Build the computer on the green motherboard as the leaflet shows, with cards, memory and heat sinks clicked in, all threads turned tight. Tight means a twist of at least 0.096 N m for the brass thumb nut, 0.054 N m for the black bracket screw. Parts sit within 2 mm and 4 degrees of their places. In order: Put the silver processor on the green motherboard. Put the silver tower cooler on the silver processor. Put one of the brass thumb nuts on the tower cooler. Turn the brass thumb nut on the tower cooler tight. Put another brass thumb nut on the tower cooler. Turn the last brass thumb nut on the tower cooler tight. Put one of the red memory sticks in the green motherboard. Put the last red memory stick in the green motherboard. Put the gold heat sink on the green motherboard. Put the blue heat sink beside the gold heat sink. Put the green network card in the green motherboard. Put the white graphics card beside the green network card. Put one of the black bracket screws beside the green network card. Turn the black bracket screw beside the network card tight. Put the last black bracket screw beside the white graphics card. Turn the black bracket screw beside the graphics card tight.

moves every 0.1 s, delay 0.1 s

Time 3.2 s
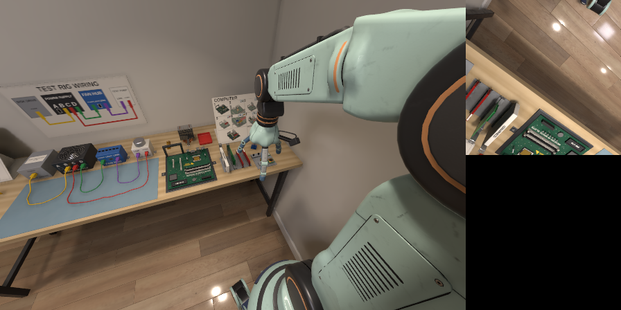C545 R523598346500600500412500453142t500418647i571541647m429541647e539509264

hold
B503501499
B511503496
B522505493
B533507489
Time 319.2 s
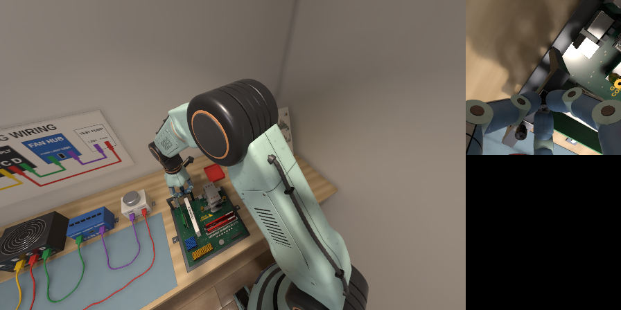C545 R445647343500600500553500415006t500489646i510505645m490506645e499532299

R500501500500523500500t500511495i487491492m512494493
R500501499500543500500t500510495
R500501499500552500500
R500501500499555500500i487492492m511495494
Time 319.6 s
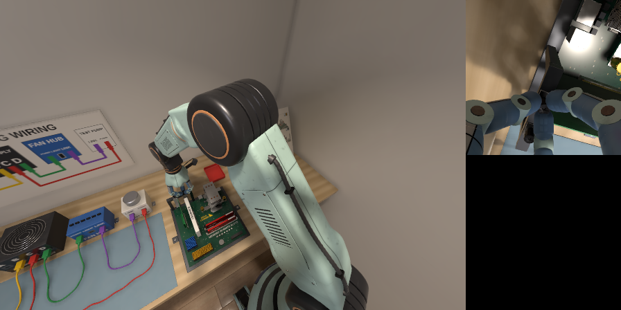C545 R445647343500600500522500403006t500489646i511505646m491506645e499532299

R500501500499555500500
R500501499500555500500
R500501499500555499500
R500501499499555499500t500510495
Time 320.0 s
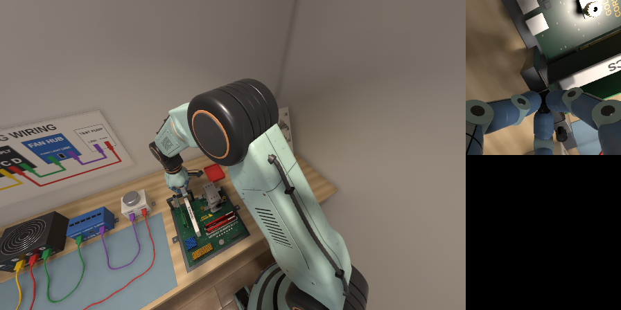C545 R445647343500600500445500417006t500489646i511505646m490506645e499532299

R500501499500555500500
R500501499500555500500
R499501499500554500500
R499501499500555500500
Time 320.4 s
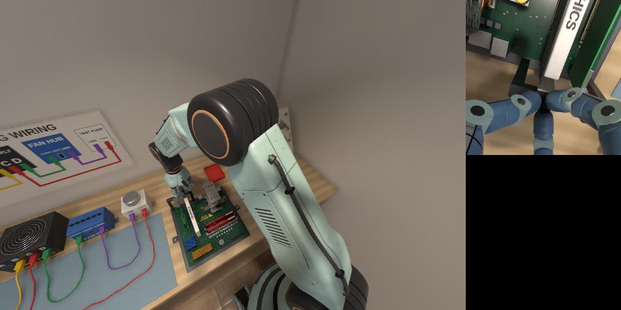C545 R445647343500600500400500492006t500489646i510505646m490506645e499532299

R499501499500556500500
R499501499499556500500
R499501500499555500500
R499501500500556500500i489492493
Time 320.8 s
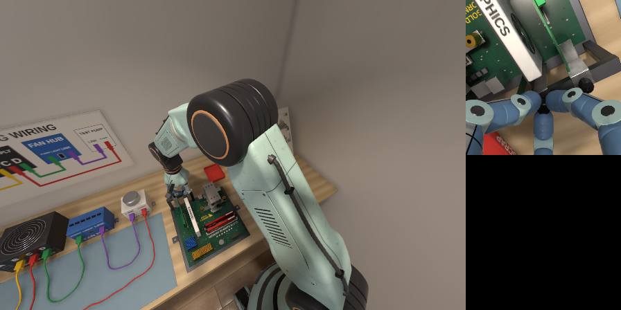C545 R445647343500600500420500560006t500489646i510505646m490506645e498532299

R499501500500556500500
R499501500500555500500
R499501500500555500500
R499501500500555500500
